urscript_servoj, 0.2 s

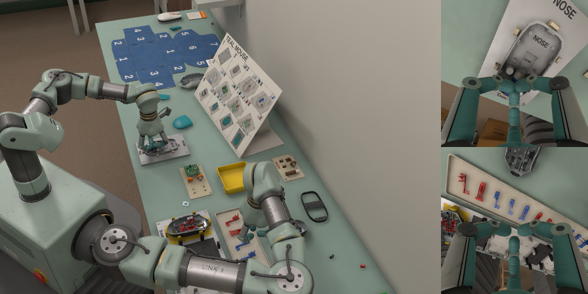R joints 99 75 -92 123 -123 114 -39, 375 -378 134, 1 0 -100, -65 -76 -1, 13, tips 0 -14 132, 12 7 132, -13 7 133. L joints 90 28 -103 83 -116 92 -40, 561 156 27, 0 0 -100, 39 -92 0, 1, tips 0 9 129, 7 -5 129, -7 -4 129. Torso joints 310. Base. Camera -284 -684 1175, 60 39 -70, 55 -83 1
servoj([1.7211, 1.3153, -1.6129, 2.1461, -2.1454, 1.9927, -0.6891]) # right
rq_move(232) # right
set_thumb([0.000, -0.014, 0.132]) # right
set_index([0.012, 0.007, 0.132]) # right
set_middle([-0.013, 0.007, 0.133]) # right
servoj([1.5653, 0.4884, -1.7916, 1.4477, -2.0280, 1.6066, -0.6934]) # left
rq_move(253) # left
set_thumb([0.000, 0.009, 0.129]) # left
set_index([0.007, -0.005, 0.129]) # left
set_middle([-0.007, -0.004, 0.129]) # left
set_torso([0.310])
set_base([0.000, 0.000, 0.0000])

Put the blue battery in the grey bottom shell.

servoj([1.7218, 1.3186, -1.6124, 2.1497, -2.1453, 1.9928, -0.6889]) # right
set_index([0.012, 0.006, 0.132]) # right
set_middle([-0.012, 0.007, 0.133]) # right
servoj([1.6110, 0.4933, -1.7862, 1.4758, -2.0128, 1.6434, -0.6920]) # left
rq_move(209) # left
set_thumb([0.000, 0.020, 0.133]) # left
set_index([0.017, -0.011, 0.132]) # left
set_middle([-0.018, -0.011, 0.132]) # left
